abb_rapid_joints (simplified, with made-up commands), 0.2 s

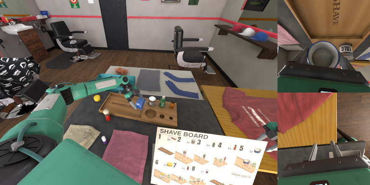R joints 101 55 -124 85 -81 66 -87, 630 -436 139, 0 0 -100, -92 -39 0, 45. L joints 61 53 -74 80 115 -68 100, 628 284 107, -4 -65 -76, 100 -6 0, 96. Torso joints 700. Base. Head 27 41. Camera 132 38 699, 67 34 -66, 45 -89 0
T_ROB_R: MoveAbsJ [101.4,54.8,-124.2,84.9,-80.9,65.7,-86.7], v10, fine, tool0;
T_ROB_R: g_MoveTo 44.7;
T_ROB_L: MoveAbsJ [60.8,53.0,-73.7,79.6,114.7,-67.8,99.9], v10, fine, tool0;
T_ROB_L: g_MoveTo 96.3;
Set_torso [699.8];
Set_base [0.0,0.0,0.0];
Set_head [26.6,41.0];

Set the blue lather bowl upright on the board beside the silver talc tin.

T_ROB_L: MoveAbsJ [65.2,51.6,-76.9,82.3,106.9,-70.6,104.8], v100, fine, tool0;
T_ROB_L: g_MoveTo 86.4;
Set_base [0.2,0.0,0.0];
Set_head [26.4,41.0];
